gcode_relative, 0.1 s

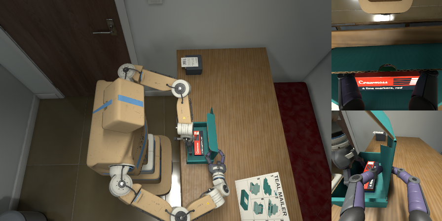R 493 -68 146, -1 95 -31, 100 2 1, 12, tips 0 -17 144, 0 12 144. L 370 3 17, 14 0 -99, -2 100 0, 106, tips 0 62 146, 0 -61 146. Base. Camera 256 -403 1501, -2 39 -92, 100 0 -3

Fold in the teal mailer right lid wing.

T1 G91 G1 X1.5 Y1.2 Z0.0 A0.0 B0.0 C0.0 S0.0
T1 M100 (thumb) 0.0 2.0 -1.1
T1 M100 (index) 0.0 -1.6 -0.5
T2 G91 G1 X0.0 Y0.0 Z0.0 A0.0 B0.0 C0.0 S102.4
